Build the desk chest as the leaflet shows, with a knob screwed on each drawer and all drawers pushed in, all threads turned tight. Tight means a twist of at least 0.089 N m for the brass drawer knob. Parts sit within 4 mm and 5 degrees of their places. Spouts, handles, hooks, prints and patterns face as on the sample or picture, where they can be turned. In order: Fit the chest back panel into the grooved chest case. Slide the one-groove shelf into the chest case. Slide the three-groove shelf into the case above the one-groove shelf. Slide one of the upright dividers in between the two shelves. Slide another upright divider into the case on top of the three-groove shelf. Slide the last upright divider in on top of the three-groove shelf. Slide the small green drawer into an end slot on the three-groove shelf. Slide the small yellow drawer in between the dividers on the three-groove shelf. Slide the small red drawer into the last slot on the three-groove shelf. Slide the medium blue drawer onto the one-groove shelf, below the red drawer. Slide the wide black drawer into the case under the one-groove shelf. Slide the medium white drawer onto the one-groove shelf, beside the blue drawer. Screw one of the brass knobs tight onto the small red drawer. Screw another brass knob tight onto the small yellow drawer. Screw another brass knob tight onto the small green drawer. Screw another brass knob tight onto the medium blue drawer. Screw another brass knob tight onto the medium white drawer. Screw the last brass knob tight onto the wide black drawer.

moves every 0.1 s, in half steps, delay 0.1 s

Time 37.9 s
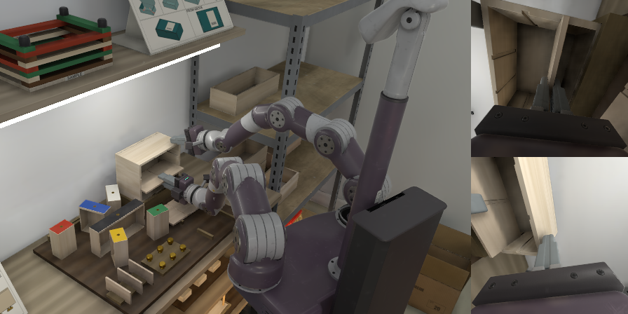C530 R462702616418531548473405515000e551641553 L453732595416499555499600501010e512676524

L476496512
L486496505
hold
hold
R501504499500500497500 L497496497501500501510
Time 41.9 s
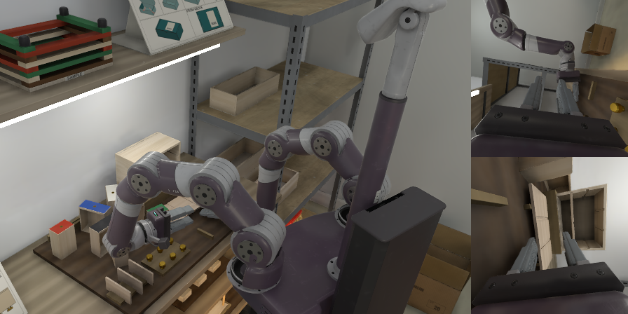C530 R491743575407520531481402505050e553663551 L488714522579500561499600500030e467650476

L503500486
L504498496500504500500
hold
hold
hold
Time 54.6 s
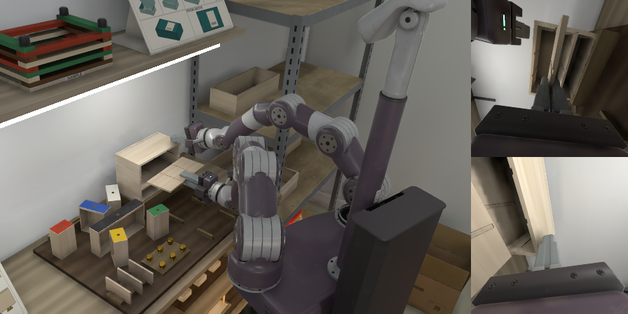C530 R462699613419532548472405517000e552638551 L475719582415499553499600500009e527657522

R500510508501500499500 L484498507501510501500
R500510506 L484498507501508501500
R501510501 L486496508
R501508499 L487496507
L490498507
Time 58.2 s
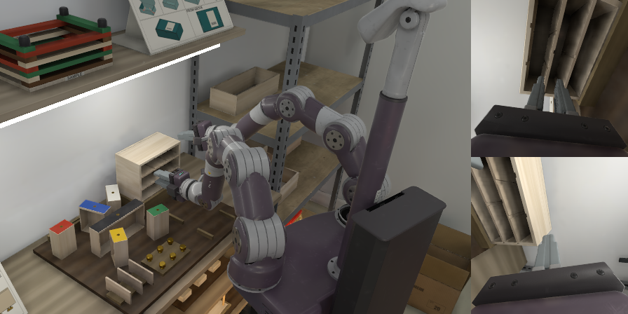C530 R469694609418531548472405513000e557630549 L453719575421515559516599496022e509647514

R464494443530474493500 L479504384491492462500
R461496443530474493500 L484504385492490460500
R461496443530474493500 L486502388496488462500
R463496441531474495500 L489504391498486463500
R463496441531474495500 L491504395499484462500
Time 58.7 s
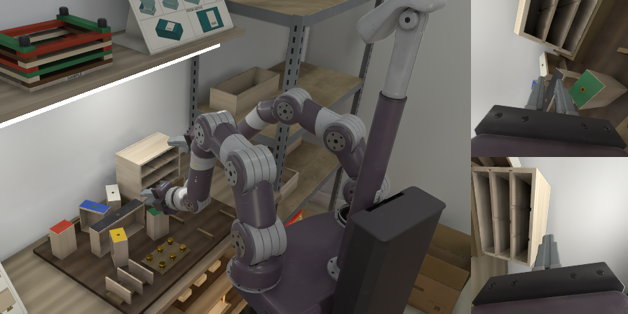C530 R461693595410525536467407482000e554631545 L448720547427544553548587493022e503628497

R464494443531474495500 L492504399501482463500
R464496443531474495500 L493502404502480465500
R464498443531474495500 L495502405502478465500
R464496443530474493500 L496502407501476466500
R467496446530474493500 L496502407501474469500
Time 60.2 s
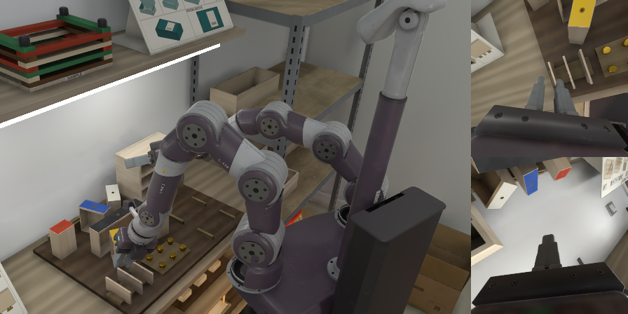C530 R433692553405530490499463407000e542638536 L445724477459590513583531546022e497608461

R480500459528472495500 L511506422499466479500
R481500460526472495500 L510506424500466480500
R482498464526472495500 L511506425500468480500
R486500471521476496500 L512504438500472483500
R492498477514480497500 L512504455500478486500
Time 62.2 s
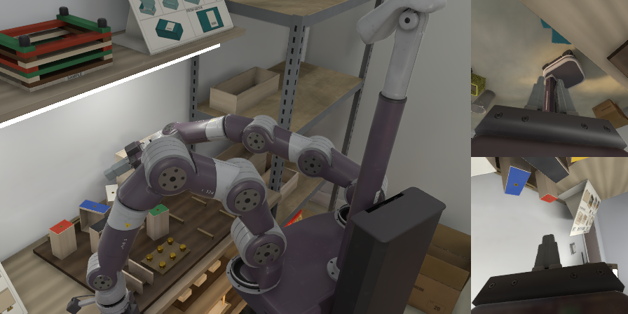C530 R423693536418546466539500408000e534648535 L460735423517599499514499599022e483616435

hold
hold
hold
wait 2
R506496500
hold
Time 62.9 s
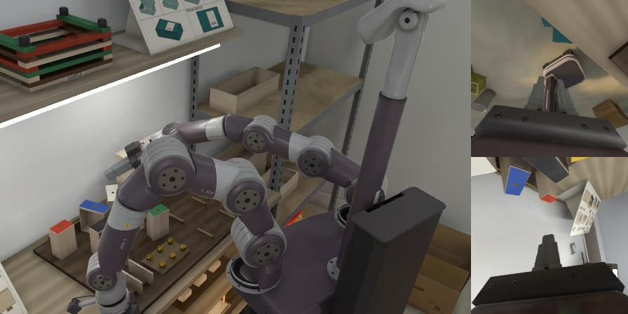C530 R423693537418546466539500408000e534648535 L461735423517598498514500599022e483616435

hold
hold
B501500498
B504499489
B509497474
B514495458
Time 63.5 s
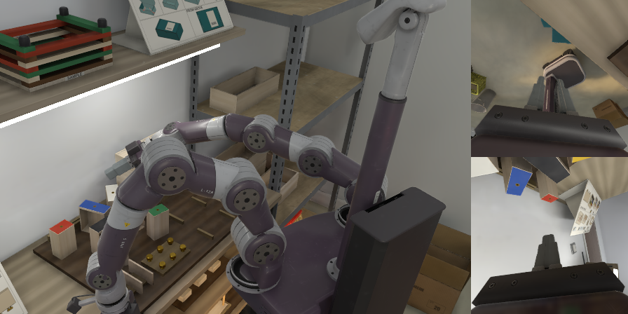C530 R424692538418546467538500407000e535648536 L460735425517598498515499599022e483616437

B519493444
B522492434
B523491429
B524491427
B522492432
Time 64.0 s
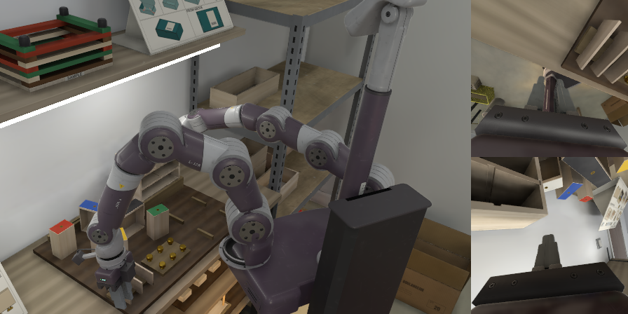C530 R438693579413546484518500402000e547648553 L451735460517598494534500594022e476616467

B520493439
B516494450
L502498496 B512496466
B506498483
hold
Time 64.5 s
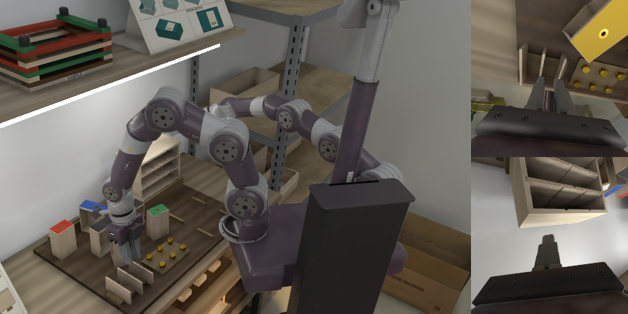C530 R461692614411546501498500400000e561648567 L449735495515598491552500585022e474616496

hold
hold
hold
hold
hold
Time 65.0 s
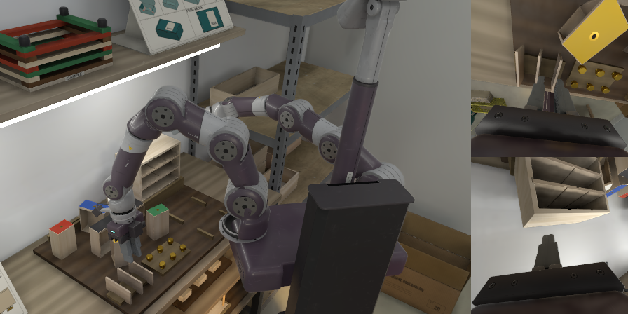C530 R461692615411546502498500400000e562648568 L449735496515598491553500585022e474616498

hold
hold
hold
hold
R506510500 L499500504504500500500
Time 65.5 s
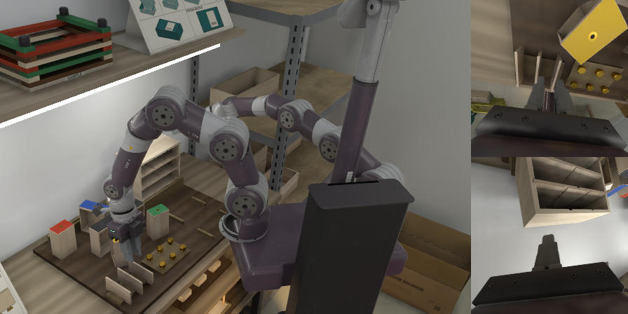C530 R461692615411546502498500400000e562648568 L449735496515598491553500585022e474616498

R508522501 L496504509507500499500
R510530502499502502500 L499512514
R509526504 L503516519
R507516503 L504516517497500503500
L501512509494502504500
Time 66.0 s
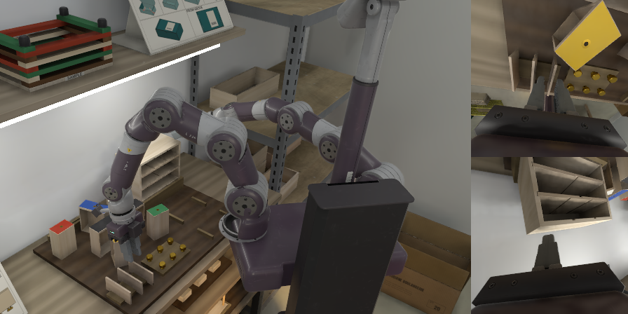C530 R463698616411545503497500400000e562650569 L449737499516599494553497585022e473618499

L499506502495502502500
hold
hold
hold
hold
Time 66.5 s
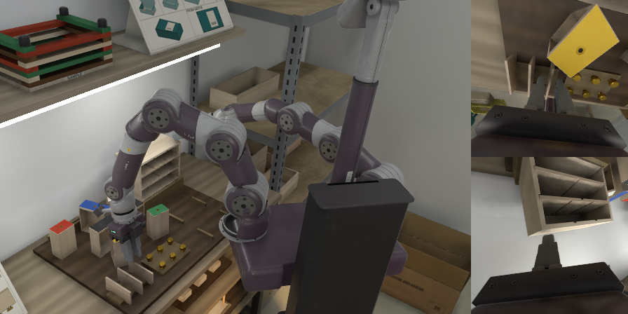C530 R463699616411545503497500400000e562651569 L448739501514599491554500584022e472620501

hold
L504498500
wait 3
L499508504
L493520508502500501500
L493532506
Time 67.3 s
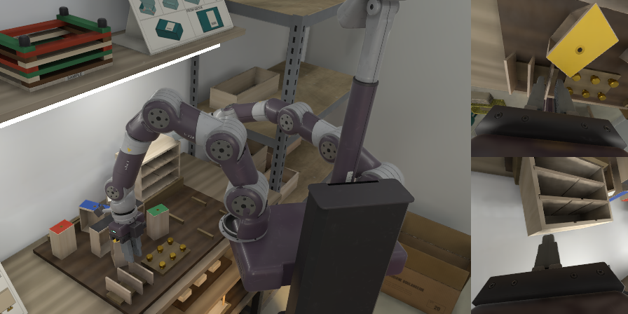C530 R463699616411545503497500400000e562651569 L448740501514599491554500584022e472620501

L499538502
L503536499
L503526499
L503514499
hold
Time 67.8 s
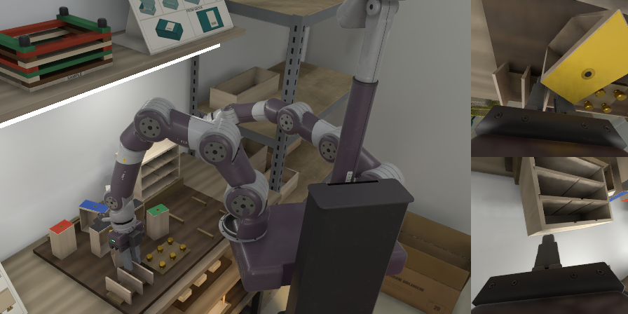C530 R463699616411545503497500400000e562651569 L447749502514599491554500584022e467627502

hold
L503496499500500500478
hold
hold
hold
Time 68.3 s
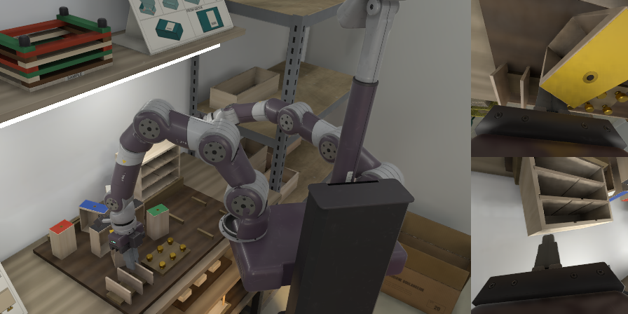C530 R463699616411545503497500400000e562651569 L448750502514599491554500584004e466628502

hold
hold
L503482499
L503464499
L508450501500506500500
L516448504503514499500
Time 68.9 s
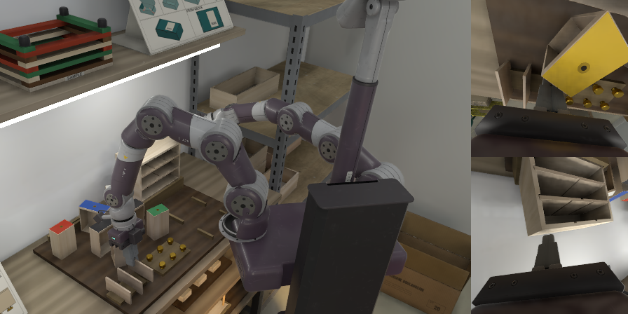C530 R463699616411545503497500400000e562651569 L447745502514599491554500584004e468625502

L522458509503526499500
L528472511505534498500
L531480515505538498500
L530482516505540498500
L529480518503540499500
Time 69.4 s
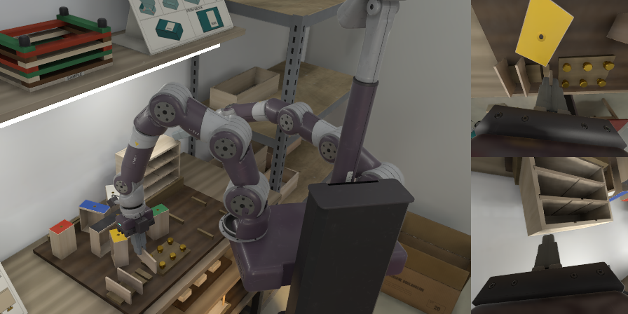C530 R463699616411545503497500400000e562651569 L453737505512599491575497567004e476617503

L528480522503540499500
L525482523504540500500
L523482522504540500500
L521482523504538500500
L518480525503538499500
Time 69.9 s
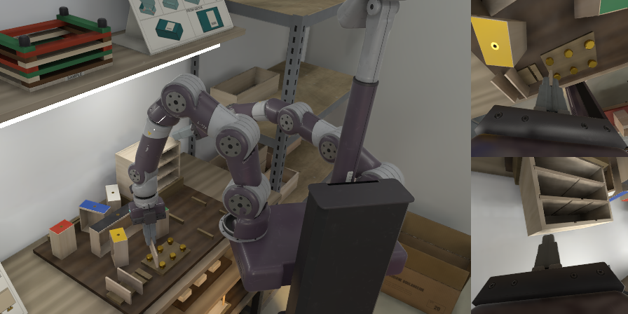C530 R463699616411545503497500400000e562651569 L460732511508599489594496535004e483612507

L520482525503538499500
L517482526504540500500
L517482526504540500500
L517482528503540499500
L517482528503540499500
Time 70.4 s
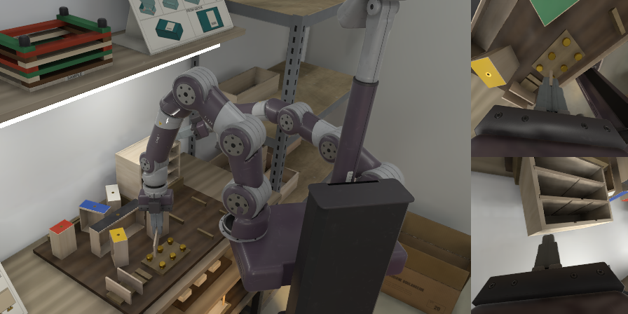C530 R463699616411545503497500400000e562651569 L464728519505599489600495500004e489608510

L514484529503540499500
L513484531504540500500
L513484531504538500500
L513484533502538501500
L513484533502540501500
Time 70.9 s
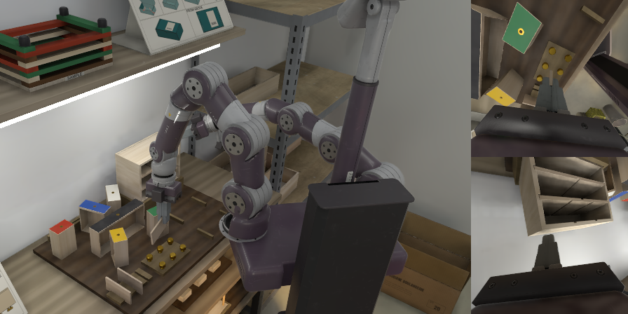C530 R463699616411545503497500400000e562651569 L467724527501600490593496465004e495605513

L512486535502540501500
L510486534504540501500
L510486534504540501500
L510488534502540501500
L511488537502540501500
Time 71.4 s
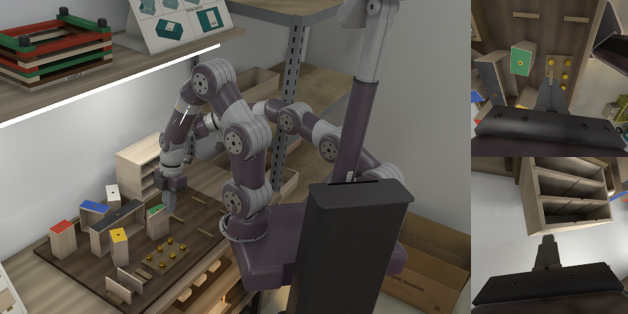C530 R463699616411545503497500400000e562651569 L469720537496600492575498433004e499603516

L510490539504538501500
L508490540504538501500
L508490540504540501500
L507492542503540503500
L507494542503540503500
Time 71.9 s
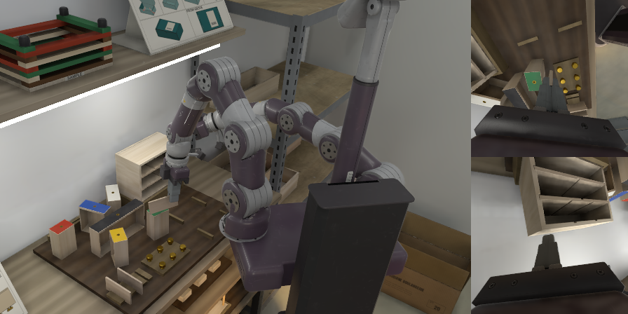C530 R463699616411545503497500400000e562651569 L471718547492600496546500411004e502603519

L507494542501540503500
L506496543501540503500
L504498543503538503500
L504500545505538504500
L506502543502540505500
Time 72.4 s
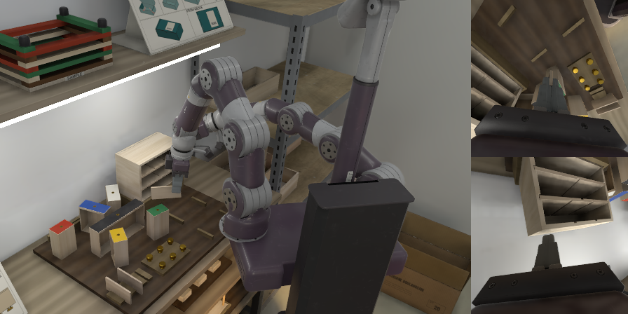C530 R463699616411545503497500400000e562651569 L472718559489599501513502401004e504604523

L506504545502540505500
L506506545502540505500
L504510545500540504500
L504512543499540504500
L502516544499538504500
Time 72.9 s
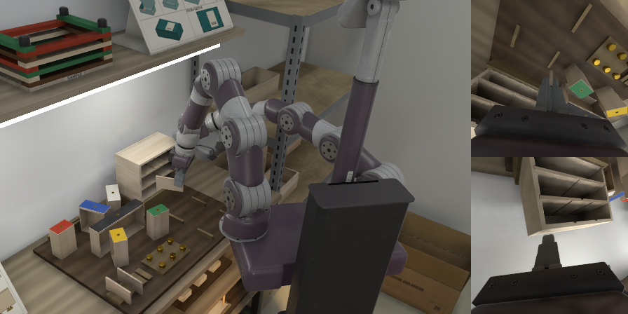C530 R463699616411545503497500400000e562651569 L473720571486599506476502403004e504607529

L502518544500538504500
L503520540500536504500
L503516529500528504500
L503510519499518502500
L503504508500510500500
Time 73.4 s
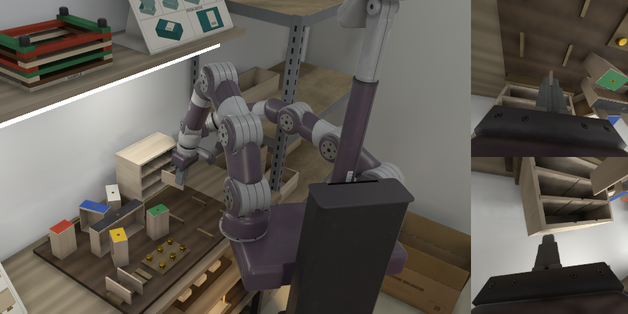C530 R463699616411545503497500400000e562651569 L473725581485598509448500414004e503612537

hold
hold
hold
R505502504502500501500 L501494509
R504506510 L500492517502498501500
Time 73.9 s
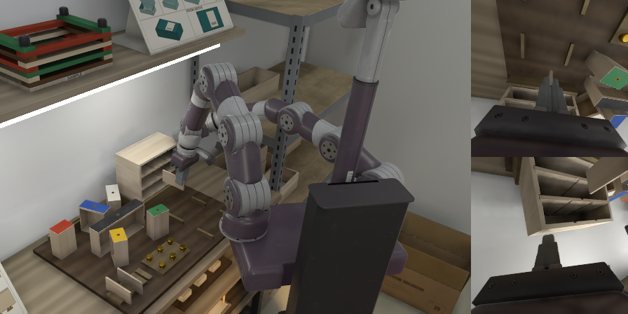C530 R463699616411545503497500400000e562651569 L473726582485598509446500416004e502613538

R504508512 L496492516
R503508508 L491496512
R504508501 L488496508
R503508499 L489498506
L489498506
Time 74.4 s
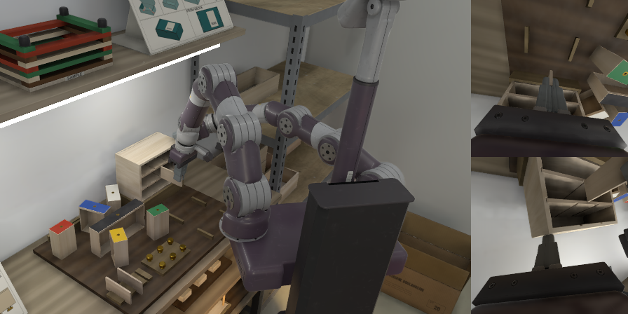C530 R463701619411545503497501400000e562654570 L471725585485598510447500415004e501614539

R503510497500500500500 L488496508
hold
hold
hold
L488496508
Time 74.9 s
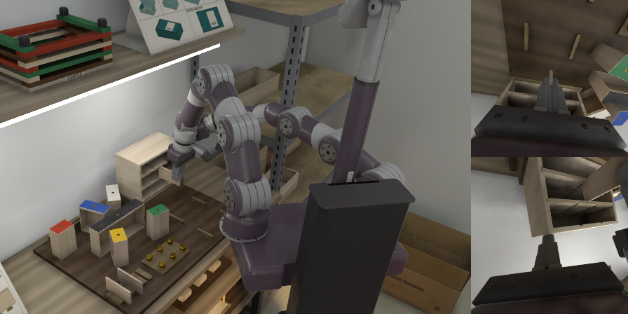C530 R463701619410544504497501400000e562655570 L470725586486598510447500415004e500615540

L474498516
L462498526
L453496531
L454496529
L462496524501500503510
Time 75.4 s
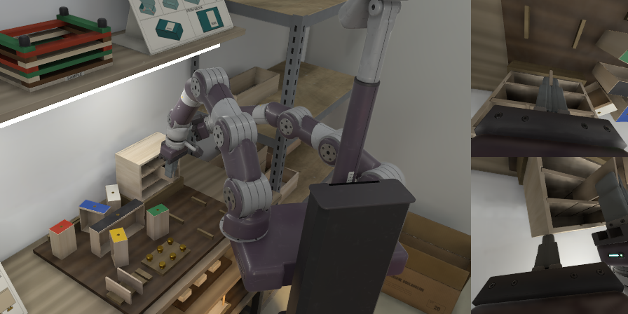C530 R463701619410544504497501400000e562655570 L462725591486599509447500415004e496618542

L479496515
L494498504
hold
L506498496
L517498490
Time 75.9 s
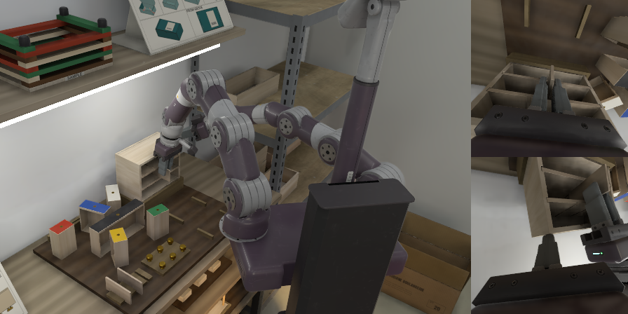C530 R463701619410544504497501400000e562655570 L458725594485598510447500415014e494621544

L529498481
L539498473
L539498466
L517498473
L494500483
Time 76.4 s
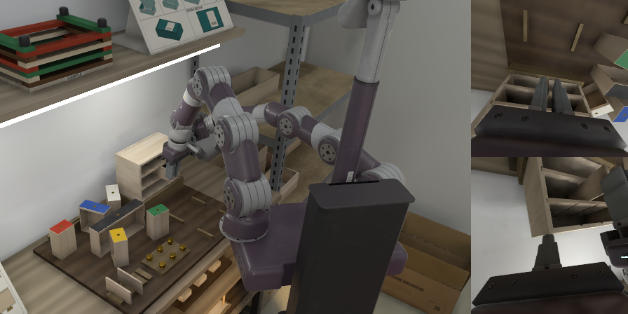C530 R463701619410544503497501400000e562655570 L465725588485598510447500415014e498617541

L478500500
L470498510
L464498514
L464500516
L464500514
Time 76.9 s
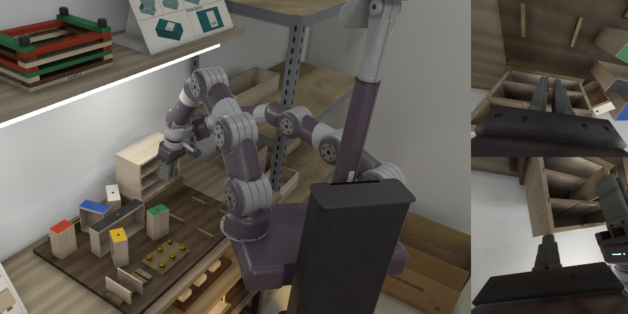C530 R463701619410544504497501400000e562655570 L461725590486598510446501416015e496618541

L468500511
L476498506
hold
hold
hold
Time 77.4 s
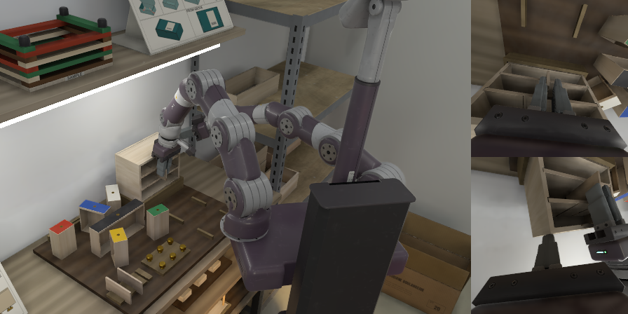C530 R463701619410544504497501400000e562655570 L457725592486598510446501416015e493620543

L508498486
L523498475499496502507
L527498455498484499500
L521498442499472497500
L512496432498464495500
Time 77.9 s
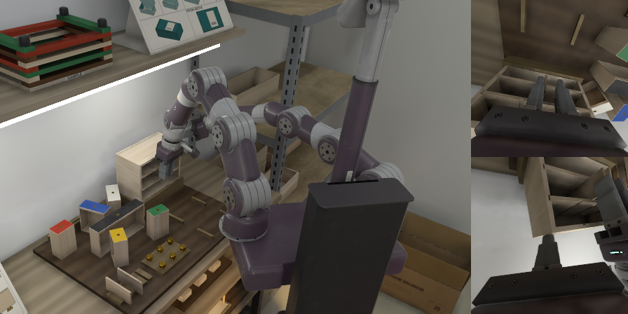C530 R462700619410543503497501400000e562655570 L460725588485598510452502413025e495618541

L507494419494460493500
L501494410495458491500
R505510493 L503494411494456493500
L497510426492456493500
L497508447494458493500
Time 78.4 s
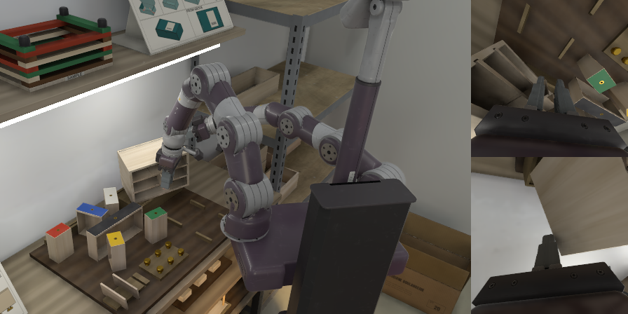C530 R463701618410544503497501400000e562655570 L462723572487599506484504401022e496612533

L502504453495460496500
L507498451496460499500
L509496445497460497500
L506496447499460497500
L505500450499462497500
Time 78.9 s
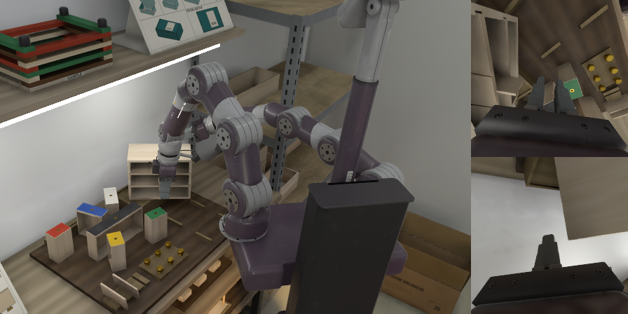C530 R463702619411545503497501400000e562655570 L463725559491600499520501402022e495610528

L503502454497462497500
L503502454497462497500
L503500454498460499500
L503500454498460499500
L503500456496460499500
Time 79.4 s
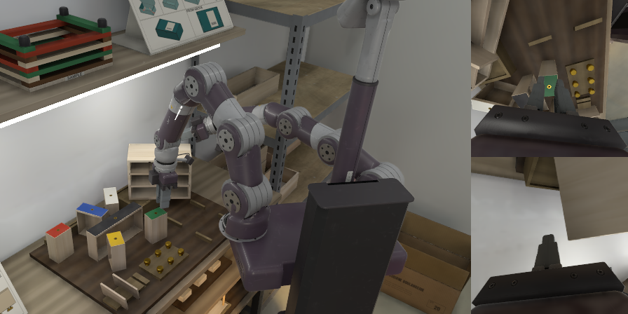C530 R463702619411545503497501400000e562655570 L463725547495600496553499415022e494609523

L502502458496462499500
L502502458496462499500
L500504457498462499500
L499504459498462499500
L499502461496462499500
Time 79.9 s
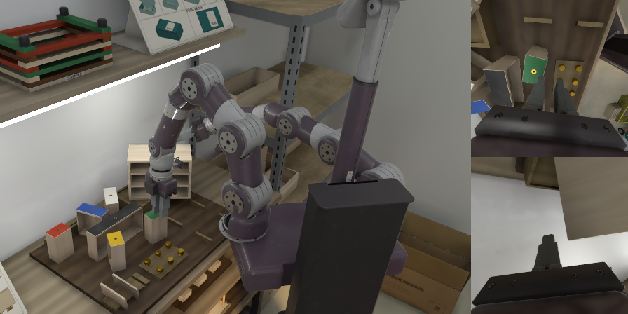C530 R463702619411545503497501400000e562655570 L462726536499600492579496438022e492608519

L499502461496460499500
L496504462496462500500
L496506462496462500500
L494506461496462500500
L493504463498460499500
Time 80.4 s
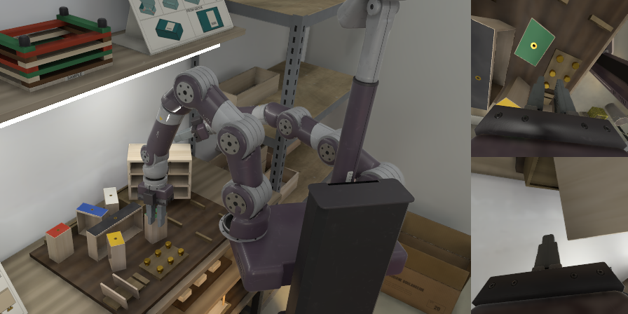C530 R463702619411545503497501400000e562655570 L461728526503599490595494470022e489609515

L493504465498462499500
L493506465496462500500
L491508464496462500500
L490508466496462500500
L488508465496462500500
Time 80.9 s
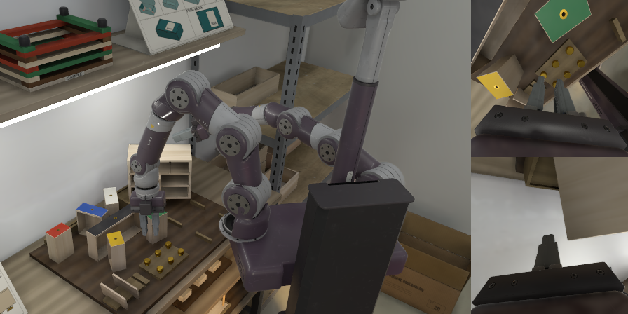C530 R463702619411545503497501400000e562655570 L458730517508599489600493505022e485611510

L486506464496462500500
L486508464496462500500
L486510466496460500500
L481510467495460502500
L479510466497462503500
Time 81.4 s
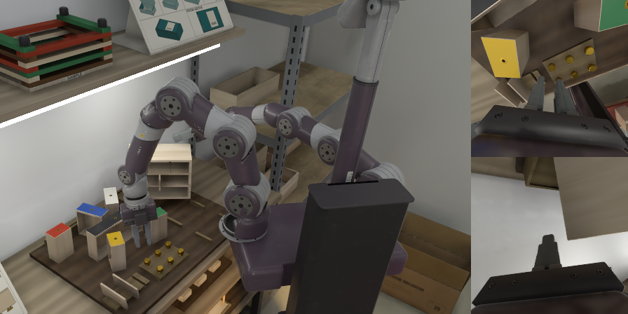C530 R463702619411545503497501400000e562655570 L454733508512599489592493539022e480614506

L478510468497462503500
L477510467496462505500
L475512466494462504500
L472514467496462505500
L470514467497462503500
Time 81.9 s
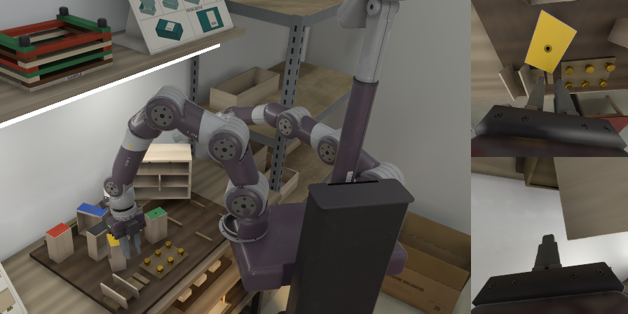C530 R463702619411545503497501400000e562655570 L447737499514599490573497569022e474618500

L470514468497466503500
L477510476497474503500
L487506484497484503500
L495500491497492503500
hold
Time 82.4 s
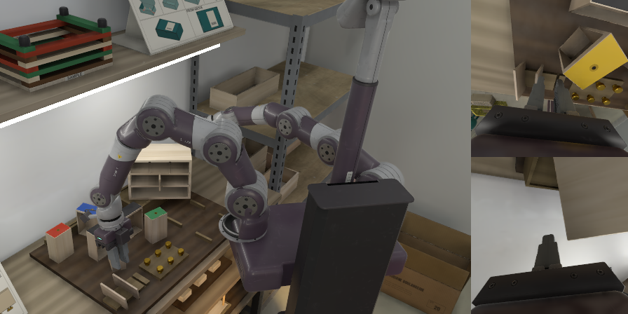C530 R463702619411545503497501400000e562655570 L441740493514599491554500584022e469622496

hold
hold
R510492506 L503482499
R517488517 L503466499502502501500
R531484525497500497500 L502460501507508509500
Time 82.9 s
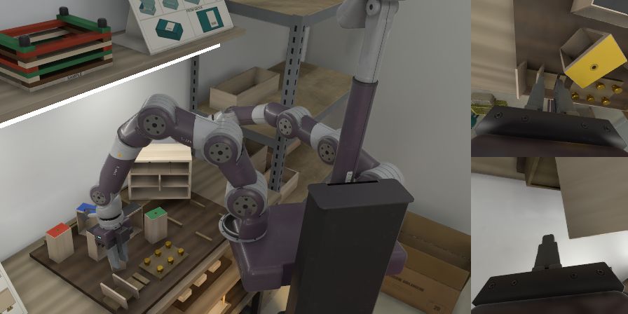C530 R464701620411545503497501400000e562655571 L440738493513599491554501584022e470622496

R546490525496500490500 L502464505510514519508
R561508520497500480500 L503472508511520526500
R571536511499498471500e510486508 L503478510512524529500e533466494
R578556499499496471500e519478507 L501482513510526530500
R579564486501494477500 L500482515506526528500
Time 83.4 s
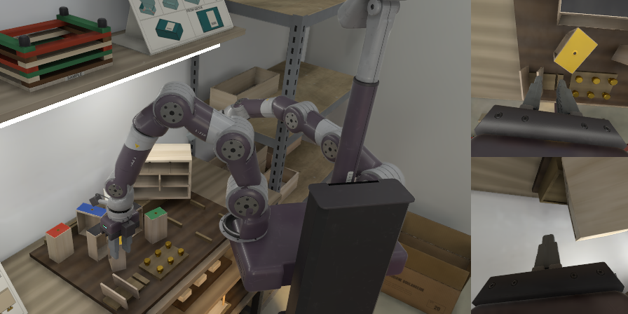C530 R477705625419558502497499400000e567652574 L440730495493600499566506575030e479612494

R579556474503496482500 L501484518501528529500
R577542464505498487500 L503484519498528527500e538490507
R559522466503500493500 L502482522497530529500
R538512474 L502484522496528526500
R519502486 L500488522498524521500
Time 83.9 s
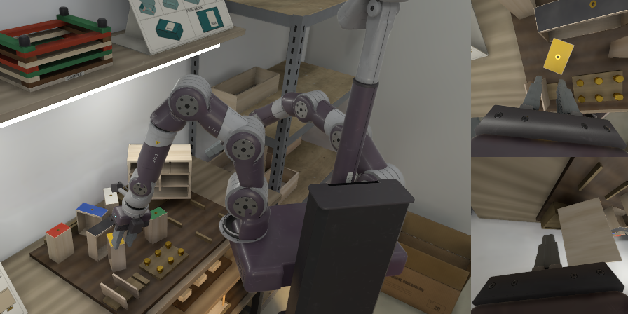C530 R494716619426567502499501400000e573641572 L440726500468595503579525556030e488608496

L501494518499518514500
L501494513497514514500
R503498499 L502492512497514514500
L504488521501520518500
L506486533504528521500
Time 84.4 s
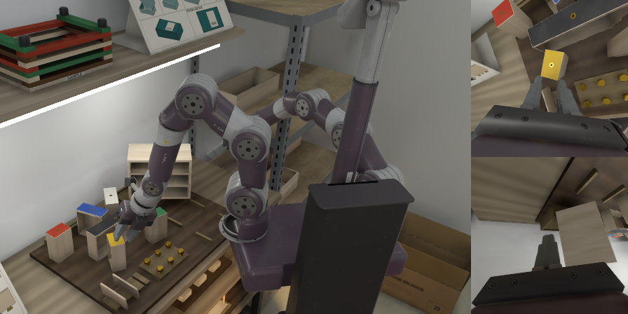C530 R496717618426568501499501400000e574640572 L440724504456589506582538542030e491607497

L505486541507532525500
Re494492504 L506486543512532524500e533516494
L506486543513530522500e520516493
L508486544512530524500e493510497
Re499500502 L508486544512530524500e467508502
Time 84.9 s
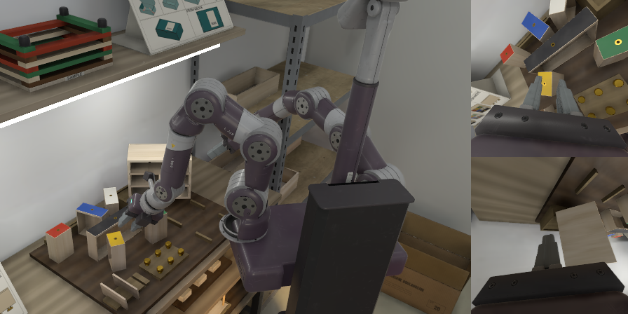C530 R496717618426567501499501400000e573639573 L441721515442577526582553523030e497610497

L507488546511532526500
L507486546509532525500
L509484549509532525500
L510484549509530525500
L513486548509530525500
